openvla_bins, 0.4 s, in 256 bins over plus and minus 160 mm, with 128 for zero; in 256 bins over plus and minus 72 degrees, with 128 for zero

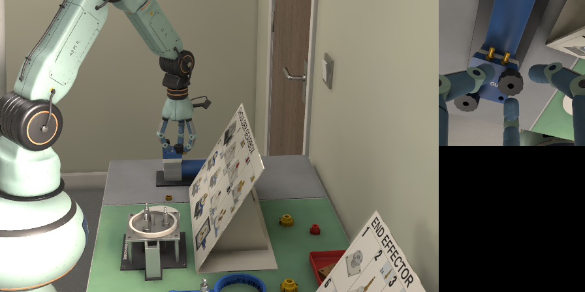R -118 -3 1897, 0 92 40, -11 40 -91, 40, tips 0 -28 146, 24 15 146, -25 14 146. Base. Camera 878, 0 -92 -40

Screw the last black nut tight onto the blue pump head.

128 128 128 128 49 93 71 128 128 128 128 127 128 128 128 128 128 128 128
